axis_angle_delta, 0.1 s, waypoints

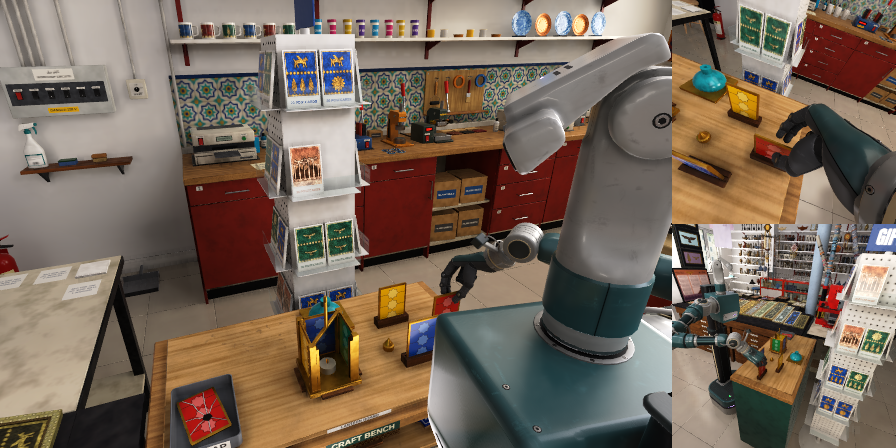R 570 -148 926, -7 38 -92, 98 18 0, 23, tips 15 28 124, 24 66 125, 7 66 125, -10 40 66, -22 39 60. Base. Camera -198 266 1482, 91 -15 -40, -17 -99 -2

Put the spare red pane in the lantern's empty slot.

position: 0.0 0.0 0.0; rotation: 0.13 -0.98 -0.14 0.5; thumb: 0.0 0.0 0.0; index: 0.0 0.0 0.1; ring: 0.0 0.0 0.0; little: 0.0 0.0 -0.1
base: 0.0 -0.1 0.0
